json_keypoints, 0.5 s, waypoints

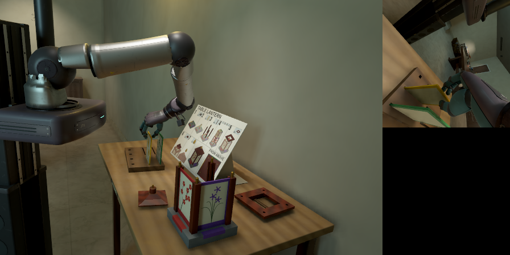R 229 423 951, -28 40 -87, -91 -40 11, 19, tips 15 30 124, 24 64 125, 6 64 125, -10 40 66, -21 39 60. Base. Camera 507 -671 1294, -8 96 -26, 99 10 7
{"arm": {"points": [262.8, 374.8, 1055.1, 246.7, 431.0, 948.5, 211.1, 415.4, 952.9], "thumb": [15.0, 29.7, 124.5], "index": [24.2, 63.8, 125.3], "middle": [6.3, 63.8, 124.9], "ring": [-9.5, 39.9, 66.1], "little": [-20.9, 38.7, 59.5]}, "base": [0.0, 0.0, 0.000]}

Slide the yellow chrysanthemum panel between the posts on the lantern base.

{"arm": {"points": [262.5, 374.5, 1050.7, 242.0, 428.8, 944.7, 215.3, 417.1, 947.9], "thumb": [15.0, 34.7, 124.5], "index": [23.3, 58.8, 125.3], "middle": [6.3, 59.8, 124.9], "ring": [-9.6, 39.9, 66.2], "little": [-21.5, 39.0, 57.8]}, "base": [-0.8, 0.3, 0.000]}
